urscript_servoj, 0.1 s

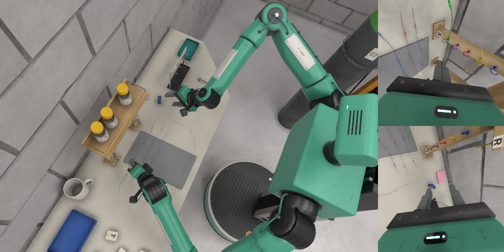R joints 113 21 -118 110 -127 64 15, 656 -35 1060, 73 4 -68, 68 -4 73, 48. L joints 26 43 -24 110 -135 55 -66, 678 268 968, 76 -36 -55, 59 2 81, 0. Torso joints 655. Base. Camera 425 449 2044, 10 -38 -92, -89 -45 9
servoj([1.9702, 0.3585, -2.0643, 1.9123, -2.2231, 1.1250, 0.2695]) # right
rq_move(144) # right
servoj([0.4576, 0.7577, -0.4102, 1.9189, -2.3514, 0.9659, -1.1469]) # left
rq_move(255) # left
set_torso([0.655])
set_base([0.000, 0.000, 0.0000])

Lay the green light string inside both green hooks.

servoj([1.9836, 0.3931, -2.0598, 1.9131, -2.1516, 1.1021, 0.2085]) # right
servoj([0.4857, 0.6477, -0.4684, 1.8559, -2.4839, 0.9170, -1.1423]) # left
rq_move(249) # left
set_base([0.000, 0.000, -0.0002])
